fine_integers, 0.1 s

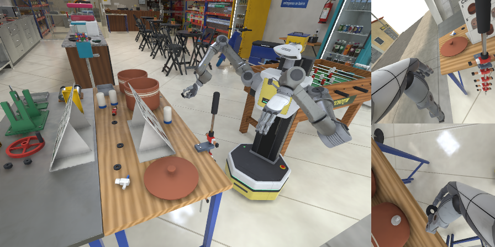R 443 -592 858, 93 -26 -25, -32 -25 -92, 14, tips 16 30 122, 18 74 123, 7 47 75, -11 45 66. L 657 150 1027, 0 0 -100, -100 0 0, 104, tips 9 10 133, 25 -112 135, 7 -113 135, -11 -113 131. Base. Camera 1432 375 1481, -61 -57 -54, -70 71 4
44261,-59155,85794,-15352,14553,-14523,1441,1629,2987,12206,1799,7365,12341,689,4729,7455,-1066,4465,6598,65713,15019,102684,22213,-22211,-44,10370,877,991,13309,2490,-11246,13485,650,-11256,13531,-1138,-11329,13127,0,0,0

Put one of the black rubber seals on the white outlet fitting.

44958,-61400,87851,-11786,15526,-15484,0,1626,3278,12122,1776,7182,12297,688,4730,7447,-1065,4471,6599,65726,15024,102677,22208,-22204,-23,10370,877,991,13309,2490,-11246,13485,650,-11256,13531,-1138,-11329,13127,4,-23,-2
